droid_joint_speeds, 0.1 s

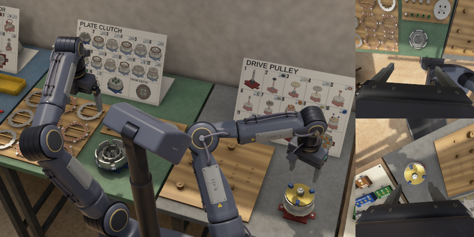R joints -49 62 -122 96 47 96 132, 388 -328 212, 0 0 -100, 31 95 0, 70. L joints -15 -5 -21 75 -23 107 -13, 322 392 356, 0 0 -100, 0 -100 0, 110. Torso joints 476. Base. Camera -654 -397 1432, 65 30 -70, 37 -93 -6

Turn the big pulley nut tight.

[-0.02, -0.04, 0.00, -0.03, -0.04, 0.00, 0.03, 0.36, 0.00, 0.01, 0.01, -0.05, 0.00, 0.04, 0.00, 0.00, -0.012, 0.000, 0.000, 0.00]
